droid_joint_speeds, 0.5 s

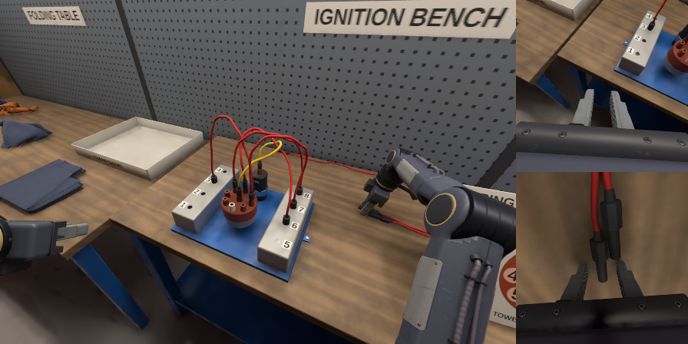R joints 14 44 -7 54 -2 73 101, 603 -383 866, 10 18 -98, -87 50 0, 40. L joints -42 -45 -17 113 -45 74 16, 307 349 1111, 71 -1 -70, -1 -100 0, 23. Torso joints 404. Base. Camera 59 1 1433, 80 1 -60, 1 -100 0

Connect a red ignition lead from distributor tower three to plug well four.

[0.00, 0.00, 0.00, 0.00, 0.00, 0.00, 0.00, 1.00, 0.00, 0.00, 0.00, 0.00, 0.00, 0.00, 0.00, 0.79, 0.000, 0.000, 0.000, 0.000]
